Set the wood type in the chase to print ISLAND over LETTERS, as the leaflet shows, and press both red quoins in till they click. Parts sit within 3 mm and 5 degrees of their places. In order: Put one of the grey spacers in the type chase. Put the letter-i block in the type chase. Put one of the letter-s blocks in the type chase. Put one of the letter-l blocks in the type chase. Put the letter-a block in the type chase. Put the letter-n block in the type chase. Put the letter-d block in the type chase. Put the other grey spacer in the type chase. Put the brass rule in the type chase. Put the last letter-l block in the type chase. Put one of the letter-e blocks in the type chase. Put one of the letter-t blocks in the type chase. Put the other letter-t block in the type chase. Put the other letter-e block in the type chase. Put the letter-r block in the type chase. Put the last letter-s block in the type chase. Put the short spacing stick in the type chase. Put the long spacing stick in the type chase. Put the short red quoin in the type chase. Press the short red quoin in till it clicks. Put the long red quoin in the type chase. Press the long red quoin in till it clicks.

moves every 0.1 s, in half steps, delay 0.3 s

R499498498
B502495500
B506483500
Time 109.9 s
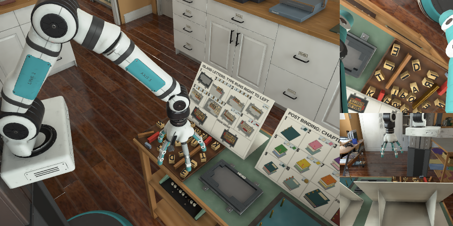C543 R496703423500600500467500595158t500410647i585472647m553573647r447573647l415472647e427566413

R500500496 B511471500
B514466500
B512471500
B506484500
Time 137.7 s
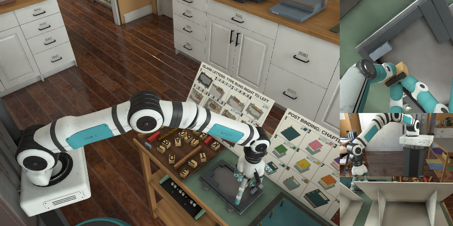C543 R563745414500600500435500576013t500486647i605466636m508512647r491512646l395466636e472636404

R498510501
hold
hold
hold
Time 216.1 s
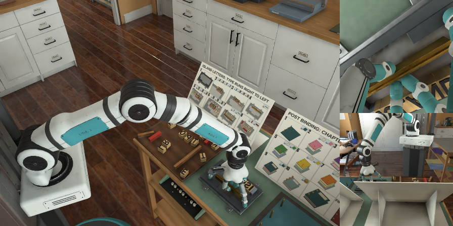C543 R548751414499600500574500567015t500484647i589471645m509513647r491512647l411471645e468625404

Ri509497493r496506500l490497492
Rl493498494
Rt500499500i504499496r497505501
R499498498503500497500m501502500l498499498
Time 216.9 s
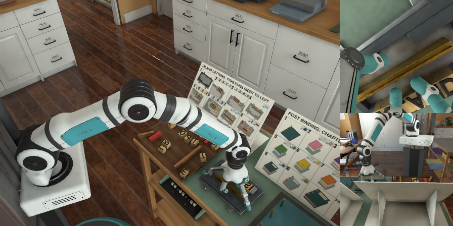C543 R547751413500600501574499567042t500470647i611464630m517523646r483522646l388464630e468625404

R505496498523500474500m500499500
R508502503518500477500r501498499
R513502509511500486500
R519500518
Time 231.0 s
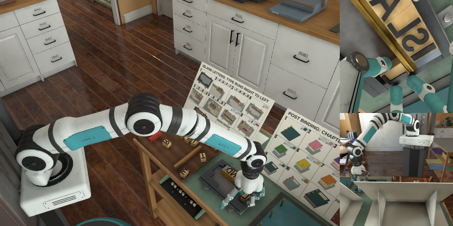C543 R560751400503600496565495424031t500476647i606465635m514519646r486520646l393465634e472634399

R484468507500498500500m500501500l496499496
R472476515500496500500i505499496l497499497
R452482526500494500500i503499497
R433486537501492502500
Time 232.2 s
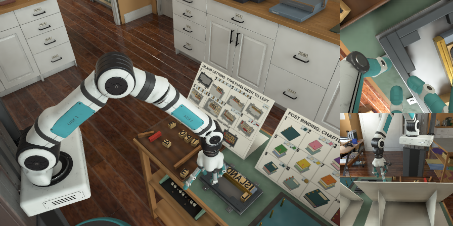C543 R523742422502600498576498436032t500476647i611464631m514519646r486520646l388464630e455606408

R447512528i502499498
R465514516501496502500
R483510506
Ri500500499
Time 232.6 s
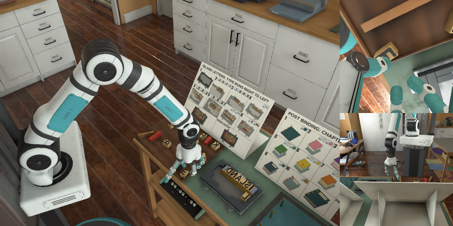C543 R504744433501600499581499442032t500476647i612464630m514519646r486520646l388464630e447599413

hold
hold
hold
R501510497i502499498
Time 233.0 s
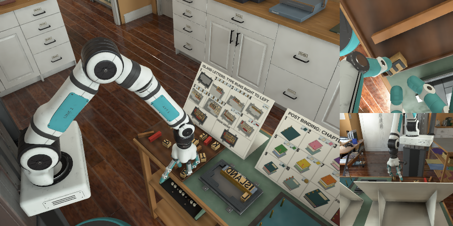C543 R501746434500600500582500443032t500476647i612464630m514519646r486520646l388464630e447599415

R501524497i502499498
R501526497502502499500
R499522498i504499496
R497516497500500500500
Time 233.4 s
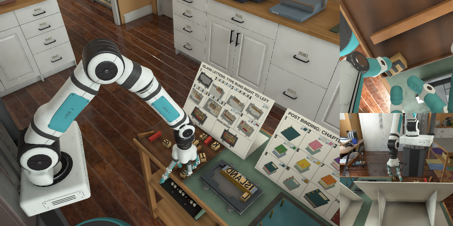C543 R501747434500600500582500443032t500476647i609465633m514519646r486520646l388464630e447599415

R499510498
hold
hold
hold
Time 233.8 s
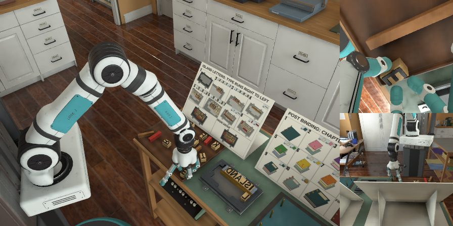C543 R501752434500600500582500442032t500476647i609465633m514519646r486520646l388464630e450603416

Rt500504500m498497500r502497500
Rt500506500m498496500r503496500
Rt500506500m498496500r503496500
Rt500506500m497496500r503496500
Rt500501499m498498500r503496500
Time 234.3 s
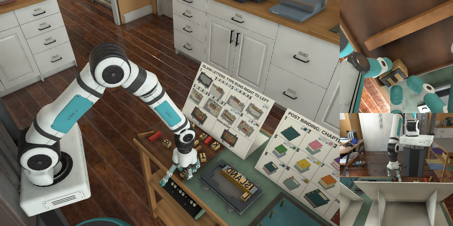C543 R501753434500600500582500442030t500477647i609465633m513519646r486519647l388464630e451603416

Rt500503498i503499497m499498499r501498499l501500501
R497496499i501500499l504501503
R497488499t500504498l505501504
R499474498i500500499l505502504
R498458496
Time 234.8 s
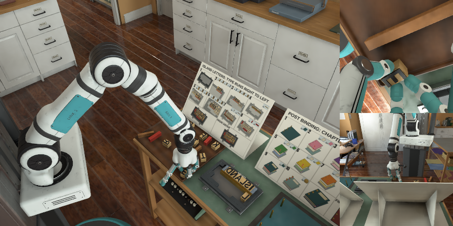C543 R501753434500600500582500442022t500481647i609465633m511516647r489516647l388464630e451603416

R502458495500494500500
R508470494500484500500
R519482489501470502500i503499497r500498499l501500501
R530486484500452500500
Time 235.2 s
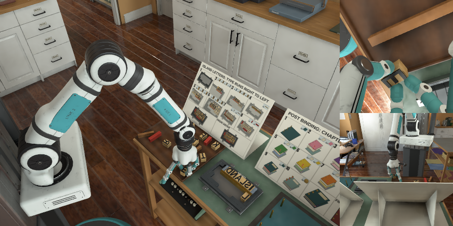C543 R501749434500600500582500442022t500482647i606466635m511516647r489516647l393465634e448600415

R538488476500434500500
R547490472500420500500
R552492470500410500500
R555492471500406500500
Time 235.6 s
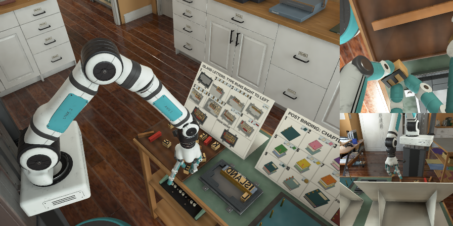C543 R505743432500600500593500463022t500482647i604466637m511516647r489516647l394466635e447599413

R555492471500406500500
R552494470500408500500
R552494470501408497500t500503499m500497499l501500501
R555496471501406497500
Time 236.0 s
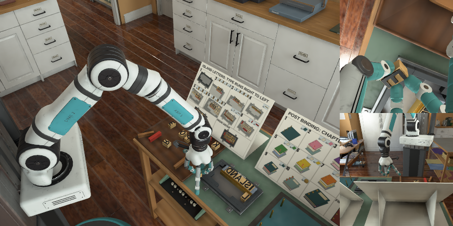C543 R515741427500600500598500518022t500482647i604467637m511516647r489516647l395466635e451602410

R555498471500406500500
R555500471500404500500
R556500468499402498500l499500499
R556502468499402498500
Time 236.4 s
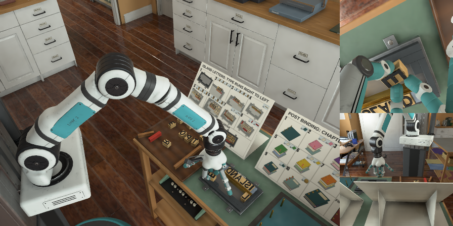C543 R529740420500600501556500583022t500482647i604467637m511516647r489516647l395466636e456607407

R553504472499406498500
R546504475502420499500r499497499l501500500
R537506479502436499500
R526508484499454498500
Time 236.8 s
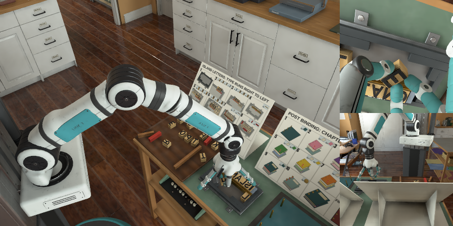C543 R540740414500600500495500600022t500482647i604467637m511516647r489516647l395466636e462615404

R516510491499470498500
hold
R499500498
hold
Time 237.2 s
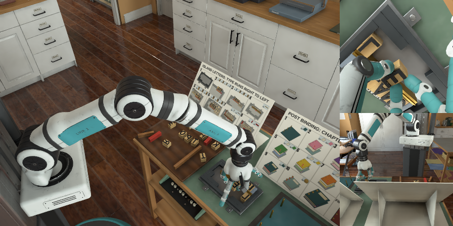C543 R550743409500600500440500580022t500482647i604467637m511516647r489515646l396466636e467622401

hold
R498512501500498500500
R500526500500496500500
R500530500
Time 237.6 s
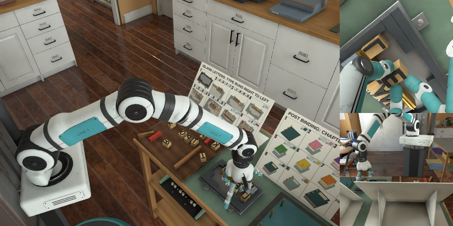C543 R551743408500600500435500576022t500482647i604467637m511516647r488515646l396466636e467623401

R500524500
R501514502
R500508500
hold
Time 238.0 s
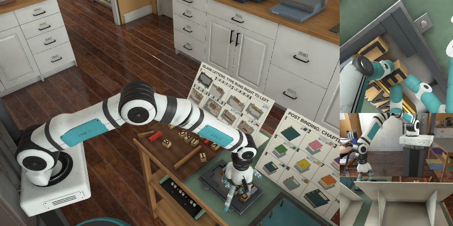C543 R551748409499600500434500575022t500482647i604467637m511516647r488515646l396466636e469626401

R497500499
Rr500499500
hold
Rt500502499i504499497m500498499
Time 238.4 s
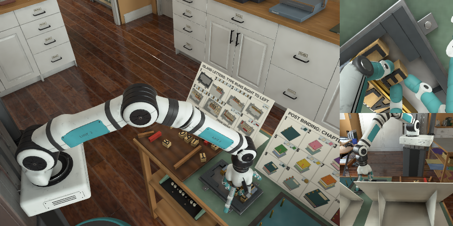C543 R552751409500600500434500575022t500482647i604467637m511516647r488515646l396466636e469628402

Rt500501500i501500499m500499500r500499500
Rt500499500i499500500m500501500r500500499
Ri499500501m501501500r499500500
Rt500499500r499501500
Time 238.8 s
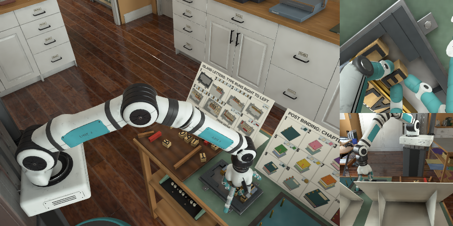C543 R551751409500600500434500575022t500482647i604466637m511516647r489516647l396466636e469628402

Rt500499500m501501500r499501500
Rt500497500i499500501m502503500r498503500
Rt500497500i501500500l499500499
Rt500497499i505499496m501501500r499501500l495499497
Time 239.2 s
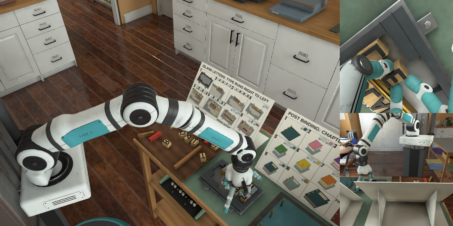C543 R551751409500600500434500575024t500480648i604466637m512517647r488516647l396466636e469628402

Rt500499499i507498494l494498496
R500498500498500496500i507498494l494498496
R497496499488500488500i504498496l497499497
R496492500476502480500i503499497
